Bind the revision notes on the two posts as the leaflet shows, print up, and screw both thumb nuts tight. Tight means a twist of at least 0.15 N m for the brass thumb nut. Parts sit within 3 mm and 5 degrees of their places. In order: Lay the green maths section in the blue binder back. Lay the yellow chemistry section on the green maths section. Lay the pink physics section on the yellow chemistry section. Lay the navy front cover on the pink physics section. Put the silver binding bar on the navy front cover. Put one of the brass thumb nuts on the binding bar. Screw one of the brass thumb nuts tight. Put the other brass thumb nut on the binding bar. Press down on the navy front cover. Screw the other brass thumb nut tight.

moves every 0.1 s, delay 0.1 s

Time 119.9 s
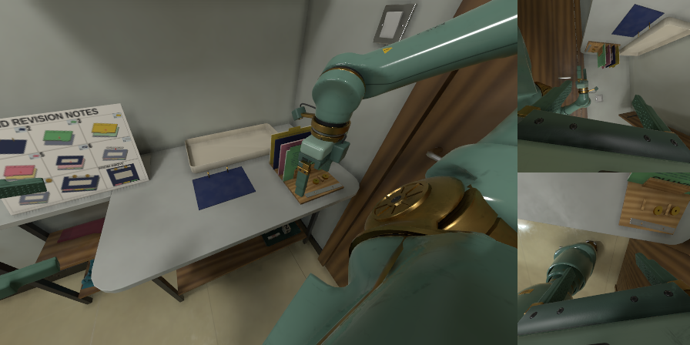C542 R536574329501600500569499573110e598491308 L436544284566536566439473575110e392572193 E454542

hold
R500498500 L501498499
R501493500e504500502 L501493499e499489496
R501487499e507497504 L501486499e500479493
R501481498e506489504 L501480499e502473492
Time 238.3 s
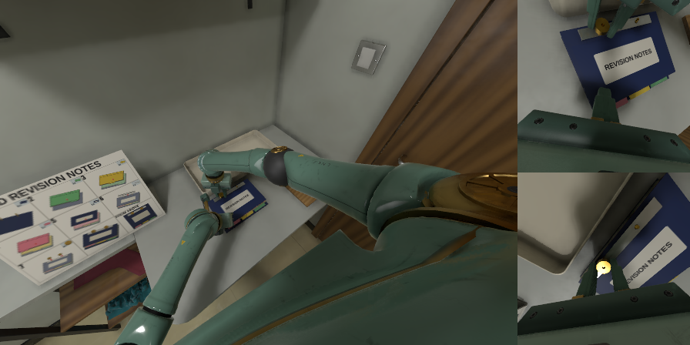C549 R461661358500600500599500486025e515575323 L468663330513586549598483505000e443609233 E469550

R500500500500559500500
R500500501500560500500
R500500500500556500500
R500499500500536500500
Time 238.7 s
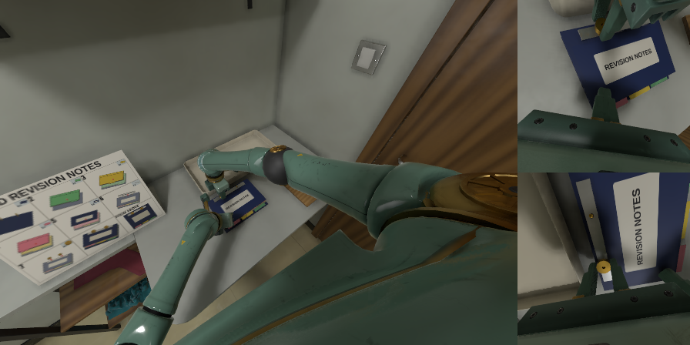C549 R461661358500600500553500415024e515574323 L468663330513586549598483505000e443609233 E469550

R500499500500510500513
R500499500500480500500
R500500500500458500500
R500501500500448500500
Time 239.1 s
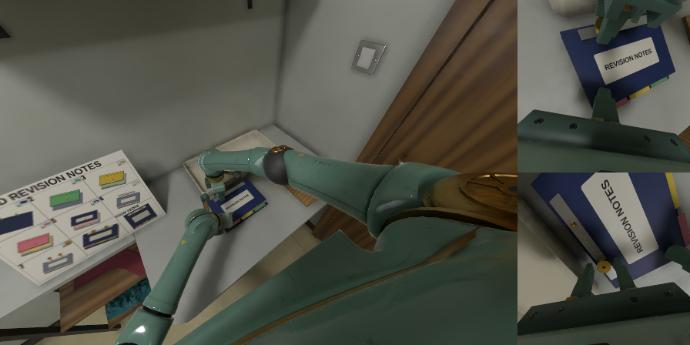C549 R461660358500600500536500407036e515574323 L468663330513586549598483505000e443609233 E469550

R500500500500446500500e500498502
R500499500500446500500
R500500500500445500500
R500500500500445500500
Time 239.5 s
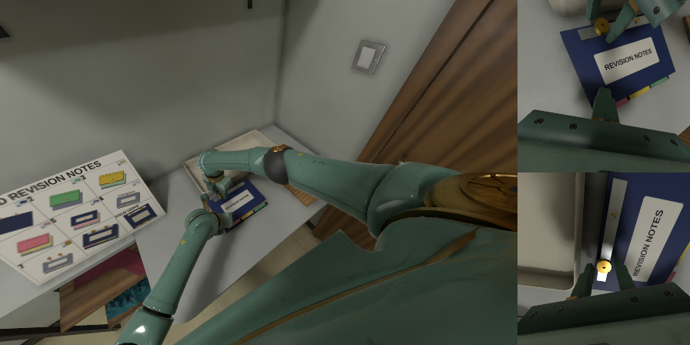C549 R461660358500600500591500460036e515574323 L468662330513586549598483505000e443609233 E469550

R500500500500446500500
R500500500500446500500
R500500500500449500500
R500500500500468500500
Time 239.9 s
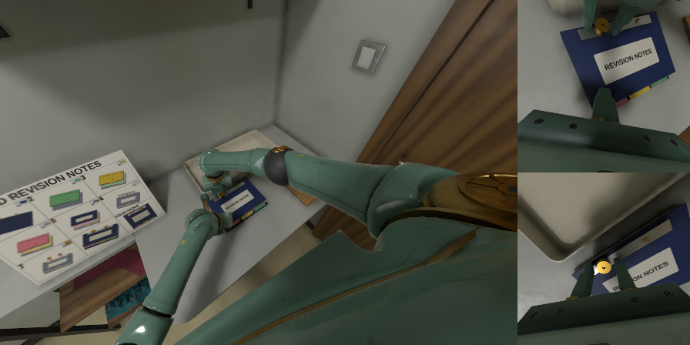C549 R461660358500600501592500538036e516575323 L468662330513586549598483505000e443609233 E469550

R500500500500488500500
hold
hold
R500499500500521500463
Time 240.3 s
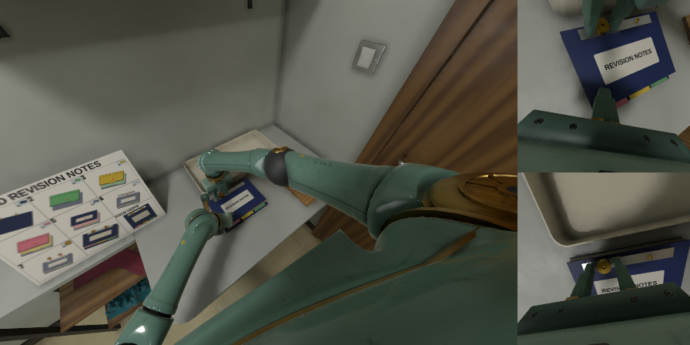C549 R460660358500600500577500563036e516575323 L468662330513586549598483505000e443609233 E469550

R500499500500542500500e499497501
R500500500500550500500
R500500500500550500500
R500500500500551500500
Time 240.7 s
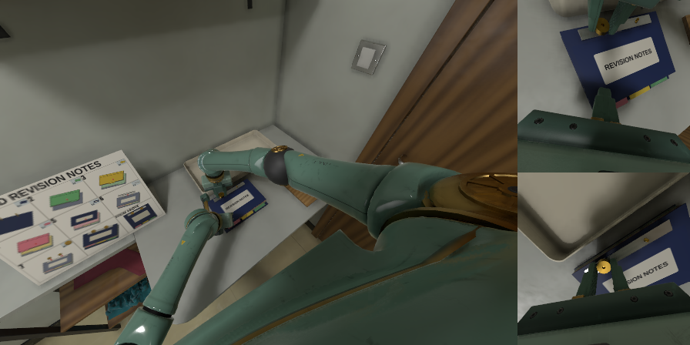C549 R460661358500600501598500520024e515575323 L468663330513586549598483505000e443609233 E469550

R500500500500551500500
R500500500500551500500e500498502
R500500500500548500500
R500500500500530500500
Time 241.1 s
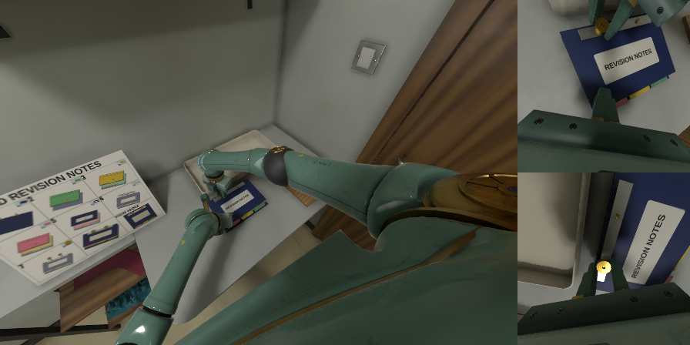C549 R461660358500600500586500448024e515574323 L468662330513586549598483505000e443609233 E469550

hold
R499500500500502500500
hold
hold
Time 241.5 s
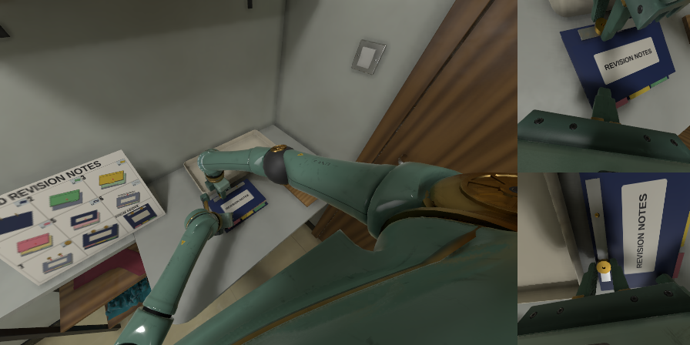C549 R461660358500600500569500428024e515574323 L468662330513586549598483505000e443609233 E469550

R499500500500511501500
R500500500500520501500
R500500501500515500500
hold
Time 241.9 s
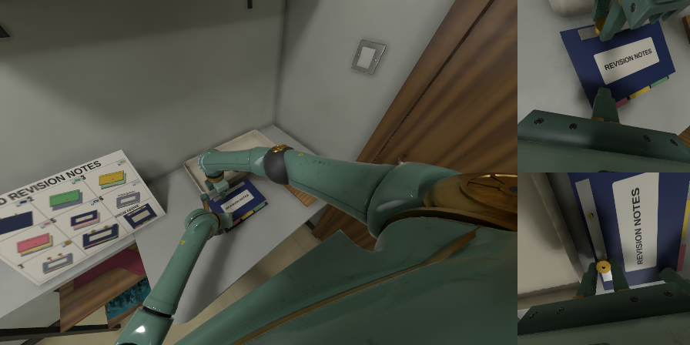C549 R461660358500600500558500418024e516574323 L468662330513586549598483505000e443609233 E469550

hold
R499500500500511500500
R499500500500520500500
R500500500500515501500
